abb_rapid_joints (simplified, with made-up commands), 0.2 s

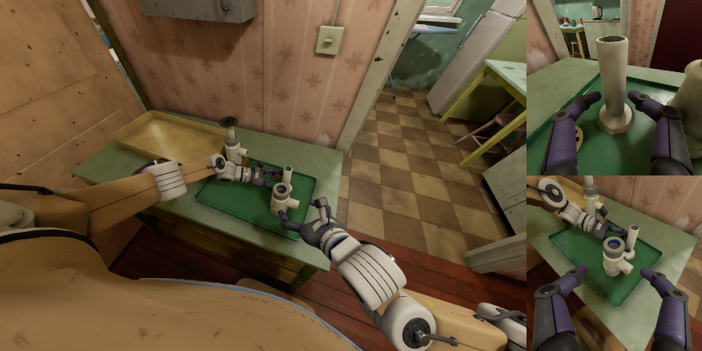R joints 38 19 -89 130 39 -75 111, 346 24 195, 64 53 -56, 64 -77 0, 79, tips 0 -48 146, 0 47 146. L joints 48 18 -61 31 -35 43 111, 532 106 59, 38 -88 -28, -92 -40 0, 39, tips 0 28 146, 0 -27 146. Torso joints 560. Base. Head 21 50. Camera 90 28 625, 60 23 -77, 36 -93 0
T_ROB_R: MoveAbsJ [37.9,19.0,-89.4,129.9,38.6,-74.9,110.7], v10, fine, tool0;
T_ROB_R: g_MoveTo 78.8;
T_ROB_R: Set_thumb [0.0,-48.0,146.0];
T_ROB_R: Set_index [0.0,47.4,146.4];
T_ROB_L: MoveAbsJ [47.6,18.2,-61.1,31.0,-35.1,42.5,110.5], v10, fine, tool0;
T_ROB_L: g_MoveTo 39.1;
T_ROB_L: Set_thumb [0.0,28.3,145.9];
T_ROB_L: Set_index [0.0,-27.4,146.5];
Set_torso [560.3];
Set_base [0.0,0.0,0.0];
Set_head [21.1,50.2];

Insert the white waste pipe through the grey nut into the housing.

T_ROB_R: Set_thumb [0.0,-47.9,146.0];
T_ROB_R: Set_index [0.0,47.4,146.3];
T_ROB_L: MoveAbsJ [47.4,18.4,-60.7,31.7,-35.4,41.8,110.4], v20, fine, tool0;
T_ROB_L: g_MoveTo 38.1;
T_ROB_L: Set_thumb [0.0,25.9,145.9];
T_ROB_L: Set_index [0.0,-25.0,146.5];
Set_base [0.0,-0.2,0.0];
